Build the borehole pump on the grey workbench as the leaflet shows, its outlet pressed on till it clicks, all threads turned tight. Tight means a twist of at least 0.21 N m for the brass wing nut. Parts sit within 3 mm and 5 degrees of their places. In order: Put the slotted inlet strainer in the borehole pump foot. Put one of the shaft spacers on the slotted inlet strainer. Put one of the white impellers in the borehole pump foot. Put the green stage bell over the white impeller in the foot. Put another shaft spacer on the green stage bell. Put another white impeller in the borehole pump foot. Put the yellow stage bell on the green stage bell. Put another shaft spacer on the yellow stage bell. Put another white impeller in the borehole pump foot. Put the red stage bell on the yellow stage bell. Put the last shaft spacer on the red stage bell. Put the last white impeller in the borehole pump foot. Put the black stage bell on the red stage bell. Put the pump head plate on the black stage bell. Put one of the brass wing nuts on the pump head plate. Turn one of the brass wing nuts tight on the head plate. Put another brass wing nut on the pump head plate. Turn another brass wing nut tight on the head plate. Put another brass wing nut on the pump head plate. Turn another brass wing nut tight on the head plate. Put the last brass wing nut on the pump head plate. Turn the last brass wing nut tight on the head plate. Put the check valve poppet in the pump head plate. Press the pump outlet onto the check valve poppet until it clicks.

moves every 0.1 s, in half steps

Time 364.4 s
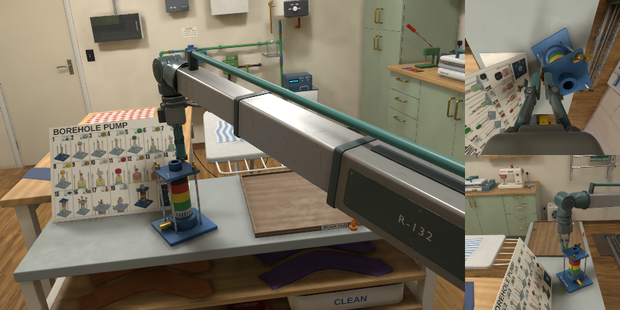C520 R457589515500600500500500400007e471536495

R500500500502654500500
R500498500500646500500
R500498500500604500500
R500498500500558500500
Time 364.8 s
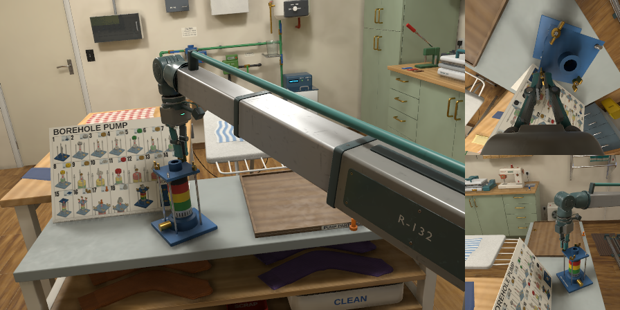C520 R457589515500600500433500426007e471536495

hold
hold
hold
hold
R500494500500500500524
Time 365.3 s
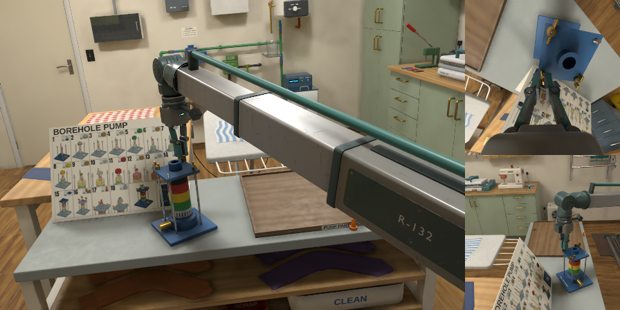C520 R457589515500600500429500430007e471536495

R500490500500496500500
R500486500500478500500
R500488500500452500500
R500492500500414500500
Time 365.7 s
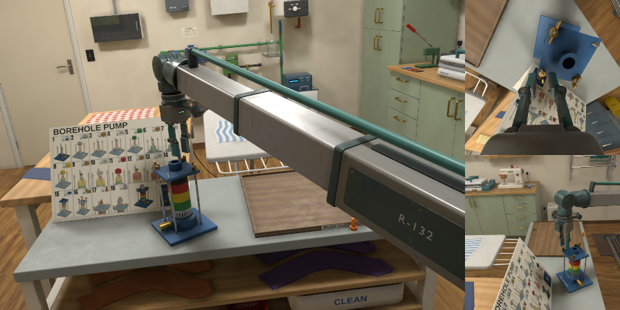C520 R457588515500600500437500423030e471535495

R500496500500384500500
R500498500500364500500
R500500500500356500500
R500500500500354500500
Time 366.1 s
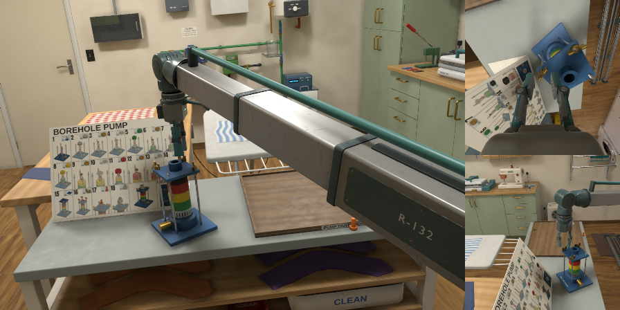C520 R457587515500600500502500400031e471534495

R500500500498352500500
R500500500498352500500
R500500500500352500500
R500500500500352500500
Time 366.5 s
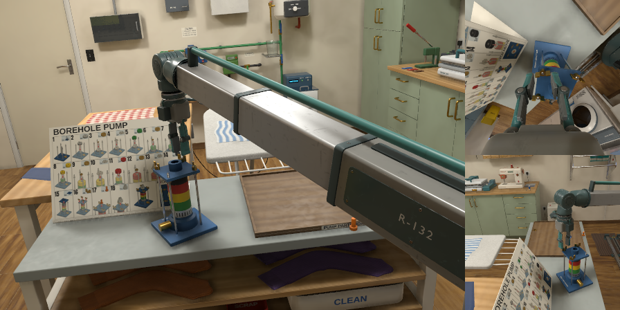C520 R457587515500600500576500435031e471534495

R500500500500352500500
R500500500500352500500
R500500500500352500500
R500500500500354500500
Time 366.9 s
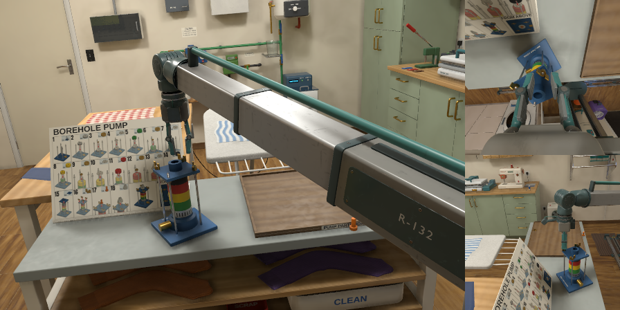C520 R457587515500600500599500514031e471534495

R500500500500354500500
R500500500500352500500
R500500500500352500500
R500500500500352500500
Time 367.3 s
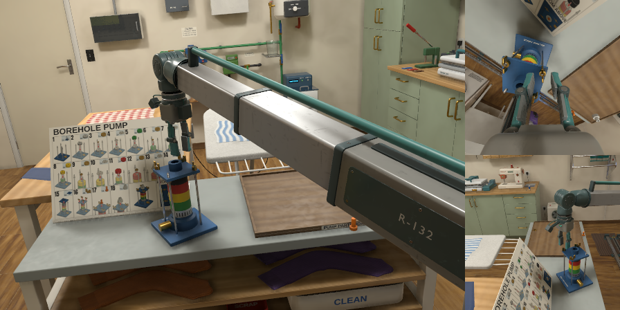C520 R457587515500600500555500583031e471534495

R500500500500352500500
R500500500500352500500
R500500500500352500500
R500500500500352500500
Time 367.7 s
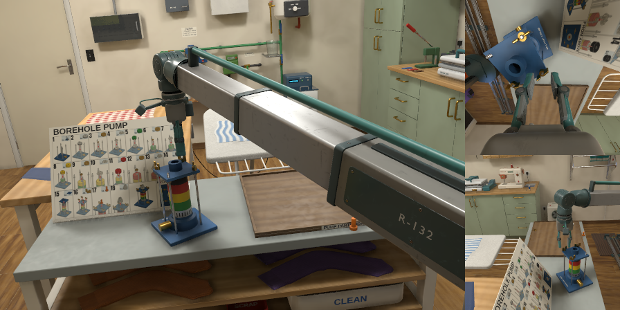C520 R457587515500600500474500597031e471534495

R500500500500352500500
R500500500500354500500
R500500500500354500500
R500500500500352500500
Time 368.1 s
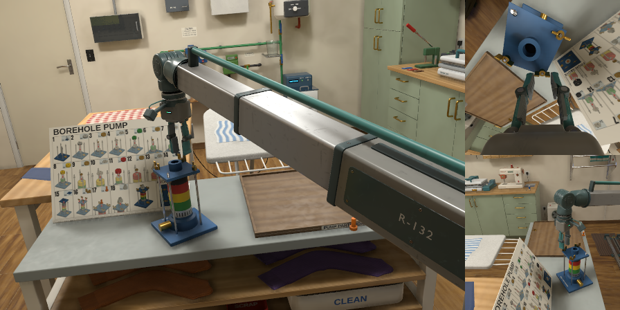C520 R457587515500600500411500545031e471534495

R500500500500356500500
R500502500500376500500
R500504500500404500500
R500510500500442500500
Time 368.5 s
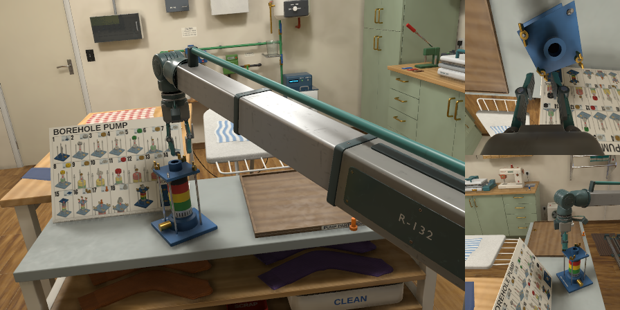C520 R457587515500600500403500474031e471535495

R500516500
R500514500
hold
R500504500
